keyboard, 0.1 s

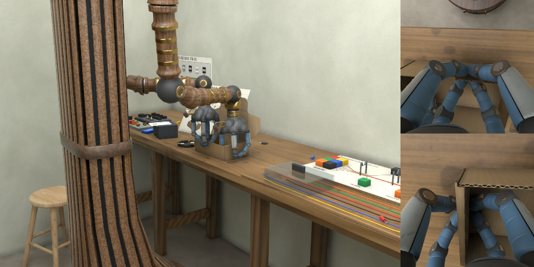R 158 578 1979, 6 99 -8, 14 7 99, 12, tips 0 -18 172, 16 0 170, 2 14 170, -16 -2 173. L 23 538 2049, 4 98 -18, -98 7 16, 3, tips 0 15 177, 12 3 175, 0 -8 177, -10 1 178. Base. Camera 594, 0 23 97, 100 1 0

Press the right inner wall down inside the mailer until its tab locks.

R> f1 k1 x12 thumb 0 -2 1 index -8 7 -6 middle 6 -5 -3 ring -5 -4 5 L> x3 thumb 0 1 1 index 1 -1 0 middle -1 1 -1 ring 1 1 -2
